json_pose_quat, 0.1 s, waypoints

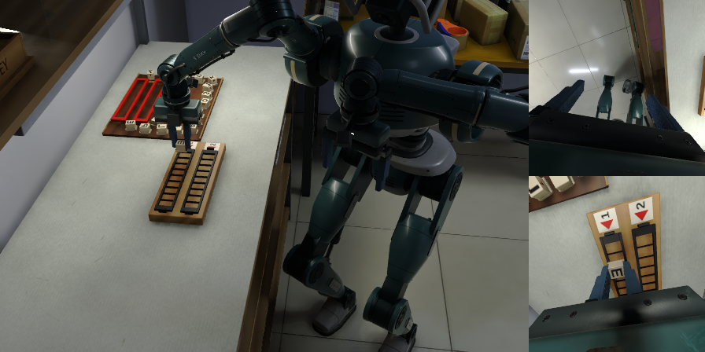R 374 -398 907, 1 0 -100, -51 86 -1, 24. L 398 121 1069, 0 0 -100, 0 -100 0, 110. Base. Camera 1226 565 1790, -61 -49 -62, -62 78 -1
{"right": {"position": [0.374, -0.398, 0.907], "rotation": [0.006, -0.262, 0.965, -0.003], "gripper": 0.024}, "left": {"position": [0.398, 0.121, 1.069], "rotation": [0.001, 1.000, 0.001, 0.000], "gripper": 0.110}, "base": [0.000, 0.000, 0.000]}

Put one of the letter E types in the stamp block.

{"right": {"position": [0.374, -0.400, 0.881], "rotation": [0.008, -0.263, 0.965, -0.003], "gripper": 0.012}}
